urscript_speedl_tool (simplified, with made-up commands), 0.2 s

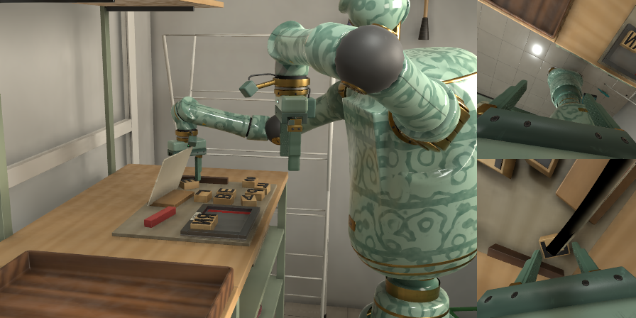R -157 455 1716, 0 100 0, -87 0 -49, 60. L 99 241 1067, 0 100 0, -5 0 100, 110. Camera 494, 0 22 97, 100 0 0

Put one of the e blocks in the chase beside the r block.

right: speedl(in_tool([-0.002, 0.001, 0.000, 0.00, 0.00, 0.00]), a=5)
right: rq_move(151)
left: speedl(in_tool([0.000, 0.000, 0.000, 0.00, 0.00, 0.00]), a=5)
left: rq_move(0)
